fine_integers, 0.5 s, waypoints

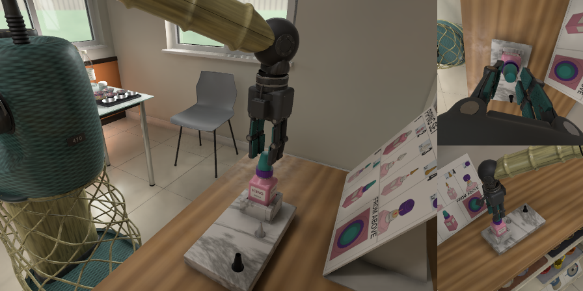R 795 91 197, 0 0 -100, 99 -16 0, 36. Camera 981 -427 488, -46 76 -46, 86 51 0
79453,9071,19716,23945,20277,35,3570

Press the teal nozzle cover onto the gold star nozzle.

77632,8266,27739,23942,20265,55,6329
